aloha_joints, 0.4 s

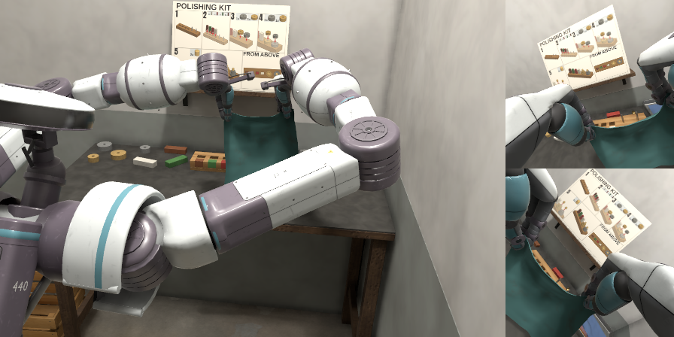R joints -21 120 70 92 87 -47 11, 894 -365 1107, 32 -7 -94, 88 40 27, 0, tips 20 49 154, 32 62 155, 6 62 155. L joints 136 6 -79 88 45 -102 99, 830 -192 1103, 33 -10 -94, -88 -40 -26, 0, tips 19 -49 154, 25 -66 155, 6 -62 153. Torso joints 278. Base. Camera -549 -547 1582, 89 17 -43, 20 -98 3
[2.382, 0.106, -1.380, 1.542, 0.784, -1.779, 1.736, 0.00, 0.019, -0.049, 0.154, 0.025, -0.066, 0.155, 0.006, -0.062, 0.153, -0.371, 2.103, 1.217, 1.604, 1.510, -0.819, 0.186, 0.00, 0.020, 0.049, 0.154, 0.032, 0.062, 0.155, 0.006, 0.062, 0.155, 0.278, 0.000, 0.000, 0.000]

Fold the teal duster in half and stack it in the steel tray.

[2.398, -0.006, -1.392, 1.440, 0.785, -1.806, 1.785, 0.00, 0.024, -0.073, 0.144, 0.028, -0.046, 0.147, 0.007, -0.057, 0.151, -0.390, 2.059, 1.240, 1.537, 1.628, -0.819, -0.016, 0.00, 0.024, 0.072, 0.145, 0.029, 0.046, 0.148, 0.007, 0.054, 0.151, 0.278, 0.000, 0.000, 0.000]
